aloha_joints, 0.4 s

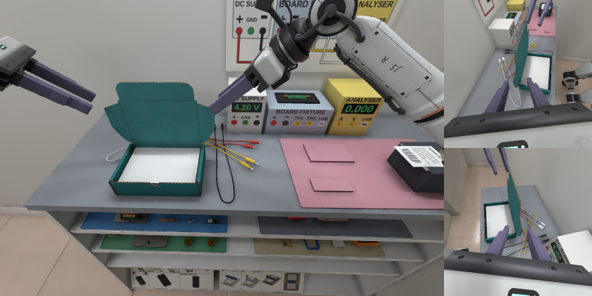R joints 80 31 -54 88 -91 76 -13, 577 -29 1054, 29 64 -71, 91 -41 0, 50. L joints 76 39 -29 55 -90 105 -59, 601 285 1054, 18 -68 -71, -96 -27 0, 50. Torso joints 305. Base. Camera 154 -6 1282, 75 -5 -66, -7 -100 0
[1.333, 0.680, -0.498, 0.963, -1.564, 1.839, -1.025, 0.39, 1.394, 0.543, -0.951, 1.533, -1.580, 1.321, -0.229, 0.39, 0.305, 0.000, 0.000, 0.000]

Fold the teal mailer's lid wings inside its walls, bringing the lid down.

[1.267, 0.659, -0.505, 1.019, -1.568, 1.775, -1.003, 0.39, 1.363, 0.490, -0.986, 1.499, -1.630, 1.267, -0.232, 0.39, 0.305, 0.000, 0.000, 0.000]
